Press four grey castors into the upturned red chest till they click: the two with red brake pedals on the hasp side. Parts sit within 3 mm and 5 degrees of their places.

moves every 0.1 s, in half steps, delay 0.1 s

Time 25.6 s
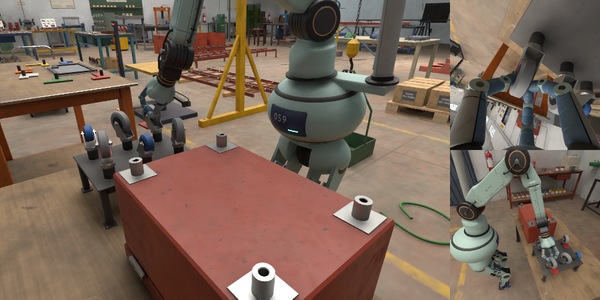C525 R436573486453577542434500425015t500476645i506510641m495510640e499444467

R502438495500498500500
R497428474500492500500i484478483m514477484
R496424450500486500500
R508432430501482502500i485478484m512477485
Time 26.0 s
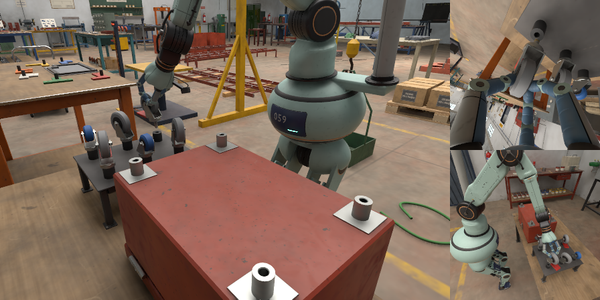C525 R436560484451578540436500423015t500476645i506510641m495510641e507435468

R524442417501480502500
R538452409500480500500t500534479i486478484
R547462409500482500500i487477485m511476486
R550468412501482502500
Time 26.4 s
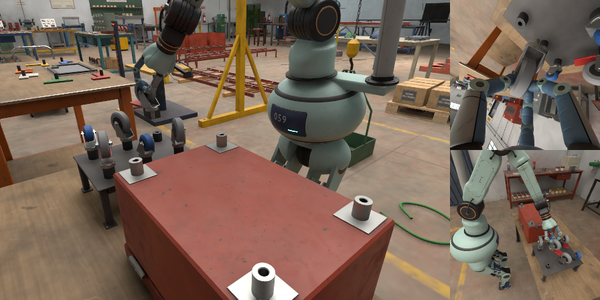C525 R440548466446577533448499415015t500476646i506510641m495510641e519427466

R553474413499480503500i488477486m510476487
R556478413498480501500
R560478413500480500500t500535478i489477486m508475487
R562480412500480500500
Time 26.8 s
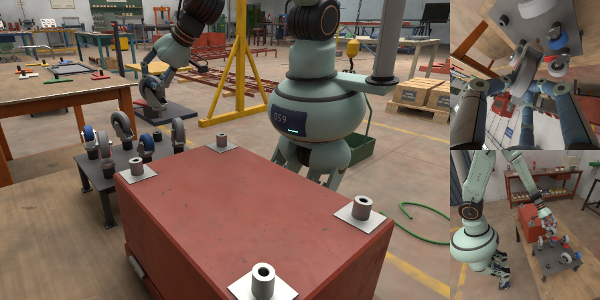C525 R452541447440576524461499408015t500476646i506509641m494510641e529423462

R563484414500480500500i490476487m507475488
R564486416500480500500
R566488417500480500500
R567490418498482501500t500535477i492476487m506474488
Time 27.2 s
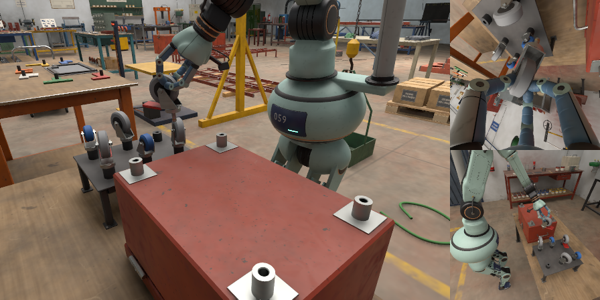C525 R465538427437576515475499403014t500476646i506509641m494510641e537421459

R567490418498482501500
R569490417500480500500i493475488m505474489
R570492419500480500500
R572494423498480501500
